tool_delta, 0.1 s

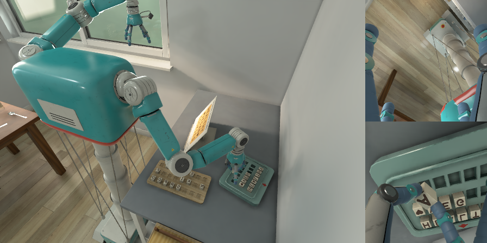R 261 811 584, 8 99 -6, 98 -9 -17, 19, tips 0 -16 124, 94 0 110, 0 17 124, -92 0 111. L -245 325 1072, 0 100 0, 92 0 -39, 126, tips 0 73 123, 73 0 123, 0 -73 123, -73 0 123. Base. Camera 894, 0 65 76, 100 0 0

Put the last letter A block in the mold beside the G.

R515542503498499518485t500503499i500500500m500497499r500500500 L500500500 B500500500
